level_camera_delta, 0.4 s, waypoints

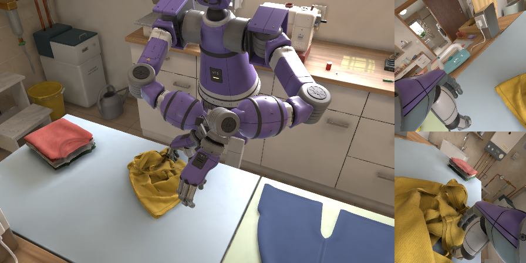R -59 833 896, -2 100 1, -89 -2 45, 44, tips 15 17 124, 21 76 125, 4 77 125, -12 77 121. L -12 707 637, 0 100 0, 65 0 76, 50, tips 15 -14 124, 21 -80 125, 4 -79 126, -12 -80 121. Base. Camera 850, 0 61 79, 100 0 0

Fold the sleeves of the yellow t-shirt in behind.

R501502500500500500489t500506500i500493500m500493500r500493500 L500500500500500500499t500500500m500500500 B500500500
